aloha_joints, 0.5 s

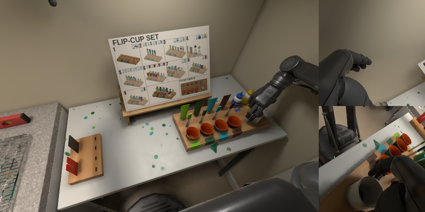R joints 59 76 -74 58 121 -97 -129, 321 -560 85, 0 0 -100, -29 96 0, 67, tips 15 6 124, 24 88 126, 7 88 125, -10 41 60, -22 40 54. L joints 106 13 -55 61 56 -104 38, 582 91 513, 0 0 -100, -100 0 0, 96, tips 15 12 123, 21 -106 124, 4 -106 125, -13 -107 122, -28 -104 102. Torso joints 351. Base. Head -17 50. Camera 70 -26 618, 61 -19 -77, -29 -96 0
[1.854, 0.218, -0.952, 1.073, 0.982, -1.822, 0.663, 1.00, 0.015, 0.012, 0.123, 0.021, -0.106, 0.124, 0.004, -0.106, 0.125, -0.013, -0.107, 0.122, -0.028, -0.104, 0.102, 1.031, 1.333, -1.292, 1.015, 2.108, -1.687, -2.245, 0.70, 0.015, 0.006, 0.124, 0.024, 0.088, 0.126, 0.007, 0.088, 0.125, -0.010, 0.041, 0.060, -0.022, 0.040, 0.054, 0.351, 0.000, 0.000, 0.000, -0.298, 0.872]

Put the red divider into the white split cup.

[1.854, 0.219, -0.952, 1.074, 0.982, -1.822, 0.664, 1.00, 0.015, 0.012, 0.123, 0.021, -0.106, 0.124, 0.004, -0.106, 0.125, -0.013, -0.107, 0.122, -0.028, -0.104, 0.102, 1.086, 1.382, -1.252, 1.092, 2.096, -1.749, -2.163, 0.57, 0.015, 0.014, 0.124, 0.024, 0.083, 0.126, 0.007, 0.080, 0.125, -0.010, 0.041, 0.065, -0.021, 0.039, 0.060, 0.351, 0.000, 0.000, 0.000, -0.297, 0.870]
